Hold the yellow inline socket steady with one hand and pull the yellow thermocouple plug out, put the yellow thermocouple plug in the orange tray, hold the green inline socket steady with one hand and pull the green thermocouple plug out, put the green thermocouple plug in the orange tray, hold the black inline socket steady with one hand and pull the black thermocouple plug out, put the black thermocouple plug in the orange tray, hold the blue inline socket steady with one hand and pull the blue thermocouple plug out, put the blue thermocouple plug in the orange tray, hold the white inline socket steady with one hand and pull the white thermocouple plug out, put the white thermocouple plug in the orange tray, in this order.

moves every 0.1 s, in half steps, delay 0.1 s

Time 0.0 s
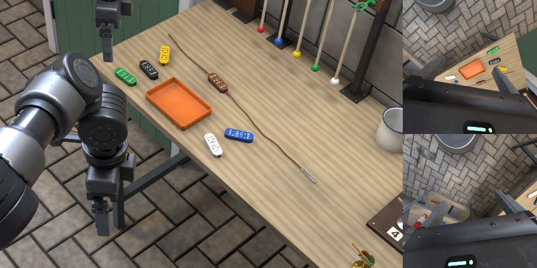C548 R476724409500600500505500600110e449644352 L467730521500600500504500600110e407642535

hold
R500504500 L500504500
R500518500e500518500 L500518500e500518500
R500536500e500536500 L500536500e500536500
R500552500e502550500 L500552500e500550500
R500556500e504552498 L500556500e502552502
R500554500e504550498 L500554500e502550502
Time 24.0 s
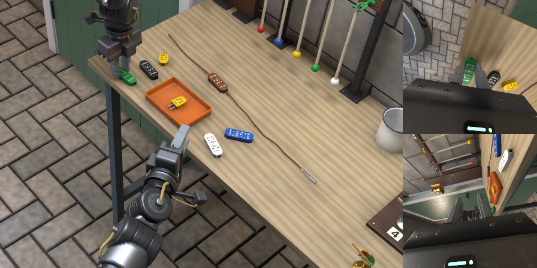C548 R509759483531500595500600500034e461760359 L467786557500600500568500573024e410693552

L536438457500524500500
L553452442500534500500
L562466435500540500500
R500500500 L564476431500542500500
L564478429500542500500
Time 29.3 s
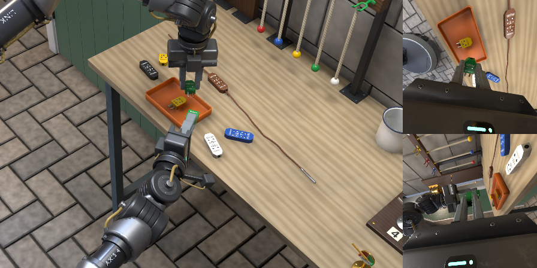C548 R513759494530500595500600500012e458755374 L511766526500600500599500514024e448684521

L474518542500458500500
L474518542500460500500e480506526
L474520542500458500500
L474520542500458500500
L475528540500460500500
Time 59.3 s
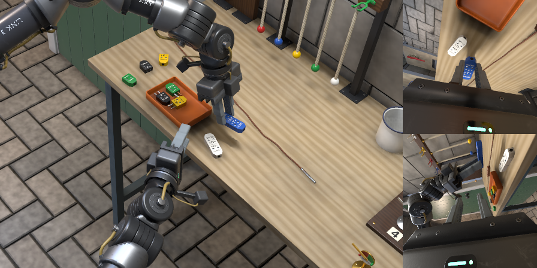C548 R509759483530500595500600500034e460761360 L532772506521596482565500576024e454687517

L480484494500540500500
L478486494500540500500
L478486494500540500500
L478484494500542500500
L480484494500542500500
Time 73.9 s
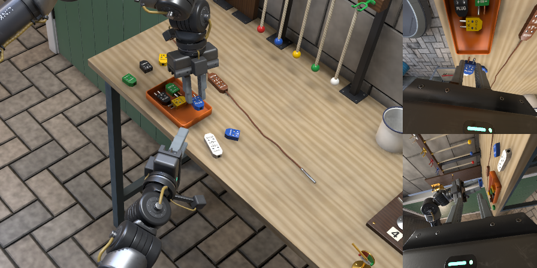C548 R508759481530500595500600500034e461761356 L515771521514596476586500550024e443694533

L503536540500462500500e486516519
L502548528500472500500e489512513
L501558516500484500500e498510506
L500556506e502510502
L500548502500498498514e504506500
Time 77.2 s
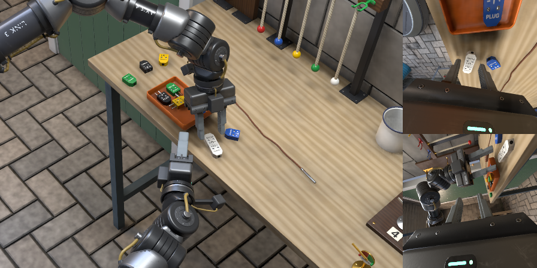C548 R508759477505500600500600500034e464754357 L525783502511596474592500539042e455695520

R498500500 L500518500
hold
hold
L500498500500500500460
L500498500500500500460
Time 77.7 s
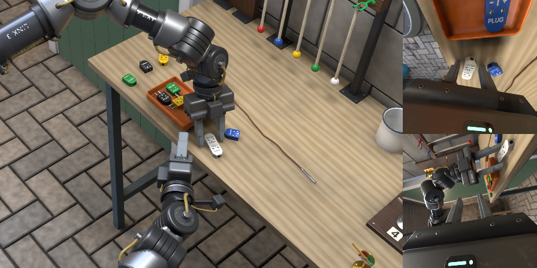C548 R508759477505500600500600500034e464754357 L525787502511596474592500539042e456697520

L500498500500500500460
L498500498500500500471
hold
hold
L500494500
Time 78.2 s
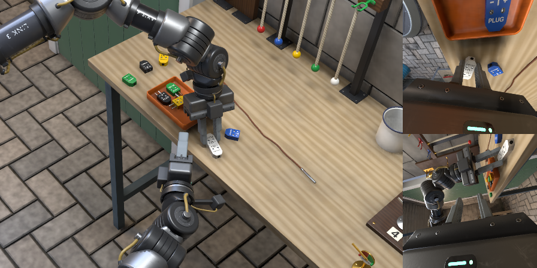C548 R508759477505500600500600500034e464754357 L525787502511596474592500539024e455697521

L500472500
L496444500500504500500
L482422495502514500500
L467416491502526500500
L455424486500536500500
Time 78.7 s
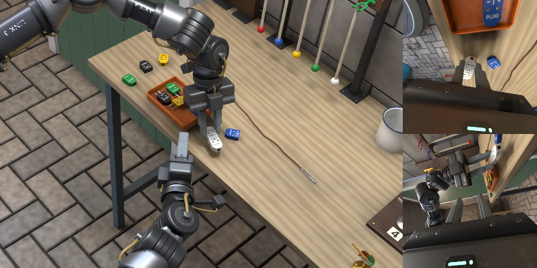C548 R508759477505500600500600500034e464754357 L523777502510596474594500534024e452689520

L447436486500540500500
L445444487500542502500
L449448488500540502500
L459456489500532502500
L471468492500522500500e486480499
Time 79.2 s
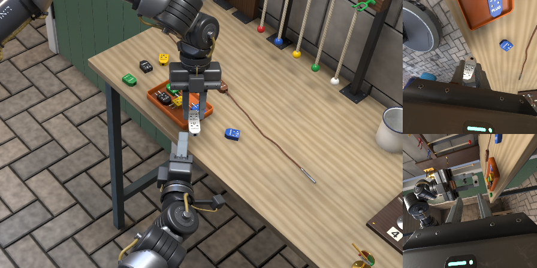C548 R508759478505500600500600500034e464754357 L513763499502596473600500506024e446679520

L484484497500512500500
L494494498
hold
hold
hold
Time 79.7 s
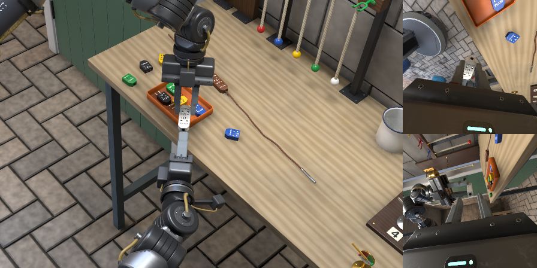C548 R508759478505500600500600500034e464754357 L509759498499596472600500495024e444676520

hold
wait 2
R501500516
R501498532
R500498546
R500500546
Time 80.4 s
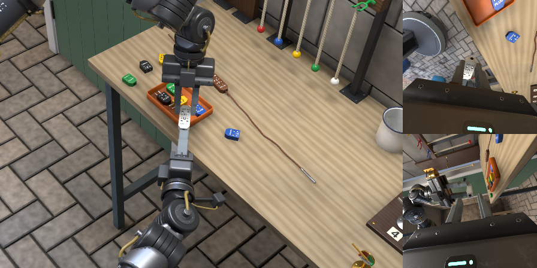C548 R508759480505500600500600500034e463754360 L509759498499596473600500496024e444676520

R501500540
R500500530
R501500518
hold
hold
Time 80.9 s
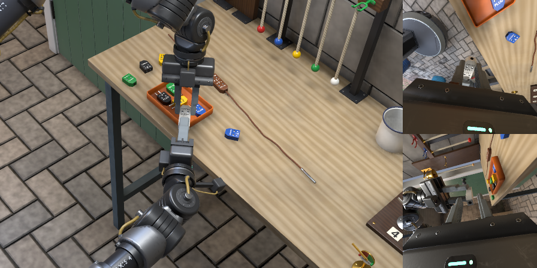C548 R508759489505500600500600500034e460751371 L509759498499596472600500496024e444676520

R500498498500500500466
hold
hold
hold
hold
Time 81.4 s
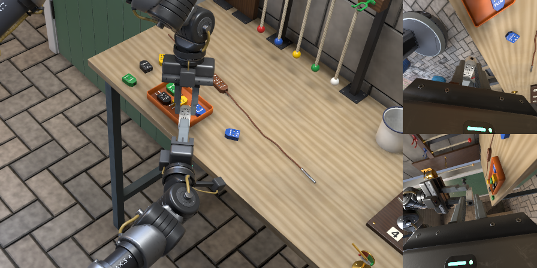C548 R508759489505500600500600500013e460751371 L509759498499596472600500496024e444676520

hold
L500500502
L499500514
L500500526
L501500540
L502502548
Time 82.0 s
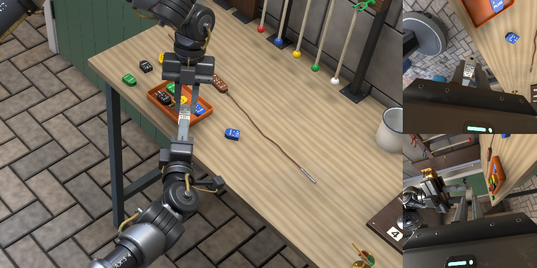C548 R508759490505500600500600500012e460750372 L509759500499596471600500495024e444676520

L502506548502488500500
L503512542502478500500
L499520538500468500500
L497524532500462500500
L498526526500458500500
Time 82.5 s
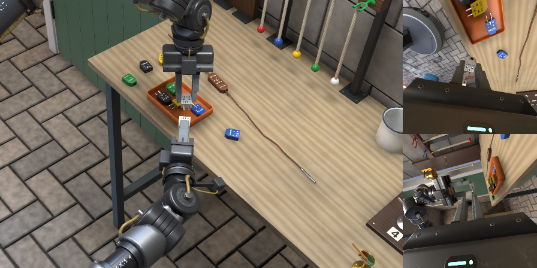C548 R508759489505500600500600500012e460751371 L509762510503596472599500510024e442679524

L498526524500458500500
L498526524500458500500
L498526524500458500500
L498526526500458500500
L498526526500458500500
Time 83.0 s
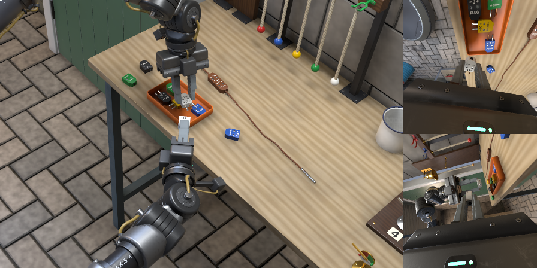C548 R508759489505500600500600500012e460751371 L509768516512596475590500544024e438684533

L498534524500460500500
L498542522500464500500
L499554516500474500500
L499560510500486498500
L500556502
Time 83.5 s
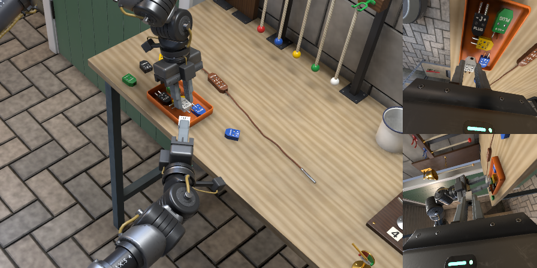C548 R508759489505500600500600500012e460751371 L508780522519596479574500567024e435693539

L500546500500498500515
L500526498500500500505
hold
hold
L498494500
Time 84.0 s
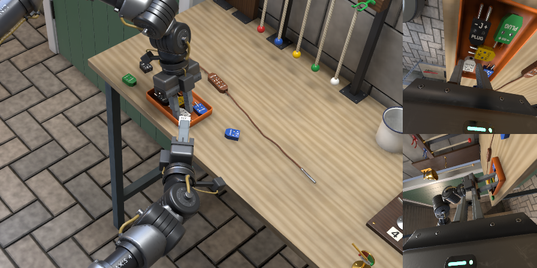C548 R508759489505500600500600500012e460751371 L509786522519596479574500568029e436696539

L500474500
L500448498
L501428492500508500500
L499422484500516500500
L500438474500528500500
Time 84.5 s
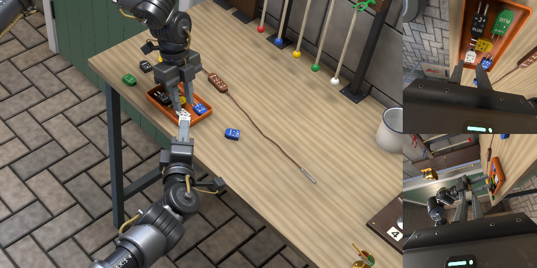C548 R508759489505500600500600500012e460751371 L508775521518596479577500564029e434690538

L501458464500536500513
L501472460502542502500
L501476460502542502500
L501476462500540500500
L499474462500540500500
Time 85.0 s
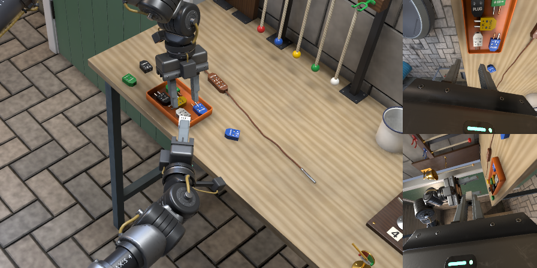C548 R508759489505500600500600500012e460751371 L509767513511596475592500540042e437684532

L499474462500542500500
L501474462500542500500
L501476462500540500500
L501476466500536500500e521486470
L500482474500528500500e516490475
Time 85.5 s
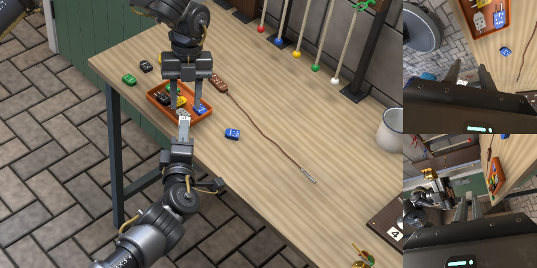C548 R508759489505500600500600500012e460751371 L509761504502596473600500508042e442678524

L499488482500520500500
L499494490500512500500
hold
hold
hold
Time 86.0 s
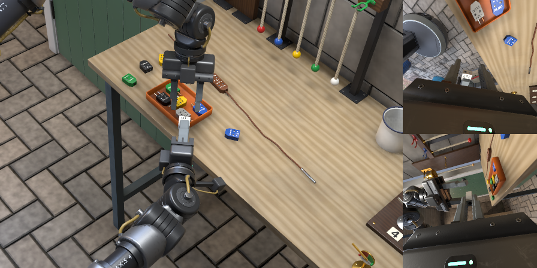C548 R508759489505500600500600500012e460751371 L509759501499596473600500495042e444676520

hold
L500500478
L497500458
L498500450
L497500458
L498500474
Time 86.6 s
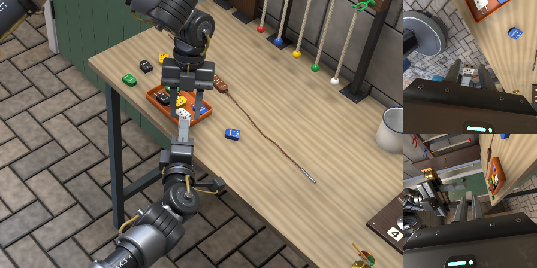C548 R508759489505500600500600500012e460751371 L509759493499596473600500495042e445676519

hold
hold
L500498500498500502460
L500498500500500502460
L500500500500500500460
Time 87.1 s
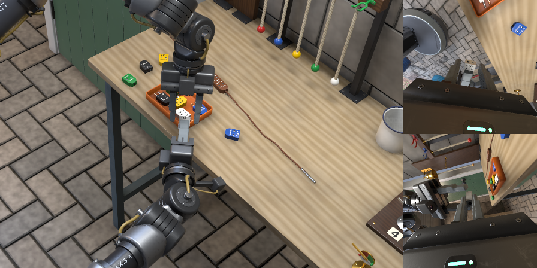C548 R508759489505500600500600500012e460751371 L508759492498596472600500495040e445676519

L500500500500500500467
hold
R500498500500500500500
R500500500500500500514
R500500500500500500511
hold
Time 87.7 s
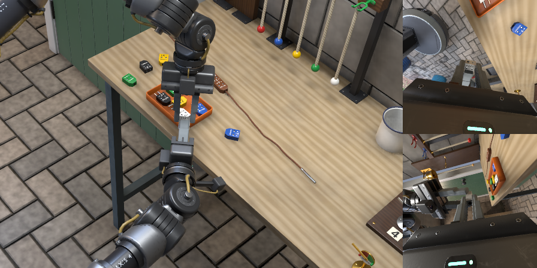C548 R508759489505500600500600500012e460750371 L509759492498596472600500495024e445676519

hold
R498500496 L500500502
R499498484 L504504520500496500500
R499498468 L515512539500492500500
R500500456 L531528533500480500500
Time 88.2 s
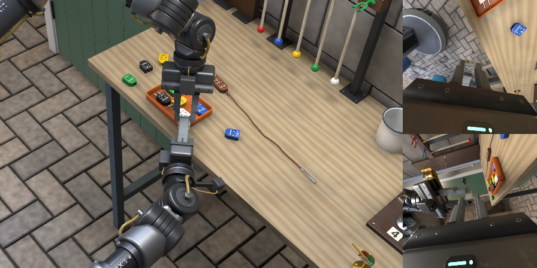C548 R508759488505500600500600500023e461751370 L509760493498596472600500496024e445676519

R498500454500500500511 L549542514500468500500
R499500460 L558550499502460498500
R499500468 L561552495502460498500
R498500482 L557556495500460498500
L552562496500462500500
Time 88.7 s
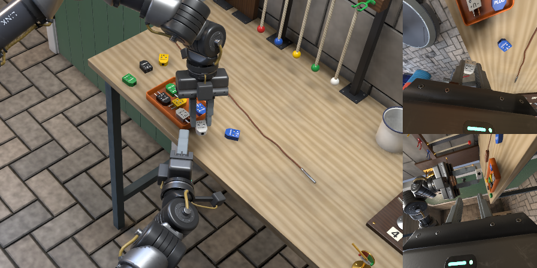C548 R508759478505500600500600500034e464754357 L521770496506596473597500523024e453687517

L540566497500472498500
L524566498500484498500
L510558499
L502544500500498500515
L500526500500498500505
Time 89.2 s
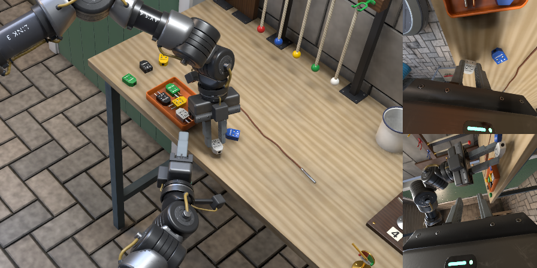C548 R508759478505500600500600500034e464754357 L528785496511596475592500539024e458697517

hold
hold
hold
hold
hold
L500472500
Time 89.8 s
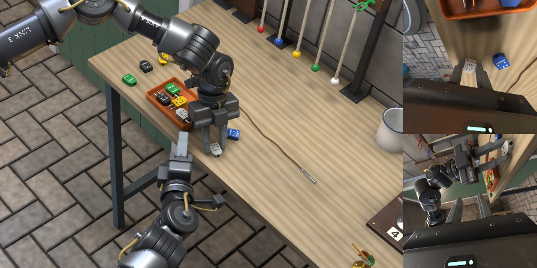C548 R508759478505500600500600500034e464754357 L528787496511596475592500540029e458698517

L498444500
L494416498
L484410497500500500531
L474402494
L466406493
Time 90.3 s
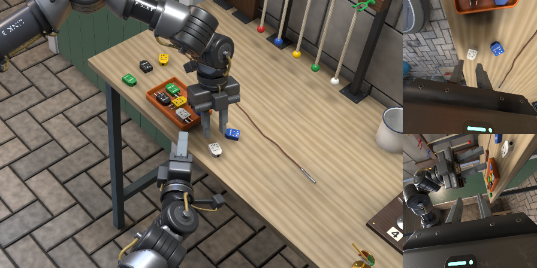C548 R508759478505500600500600500034e464754357 L526772496511596474592500540029e455690517

L466420493
L474440494
L486468497
hold
hold
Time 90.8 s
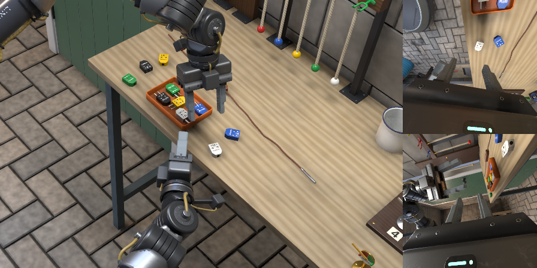C548 R508759478505500600500600500034e464754357 L520757495511596474592500540060e448679518

L500500500
hold
hold
hold
hold
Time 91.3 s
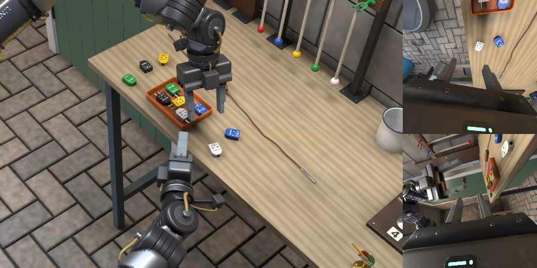C548 R508759478505500600500600500034e464754357 L520757495511596474592500540060e448679518

hold
hold
hold
hold
hold
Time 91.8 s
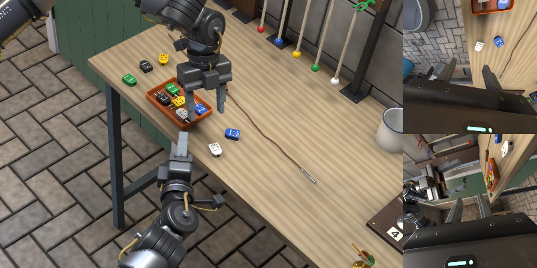C548 R508759478505500600500600500034e464754357 L520757495511596474592500540060e448679518

done
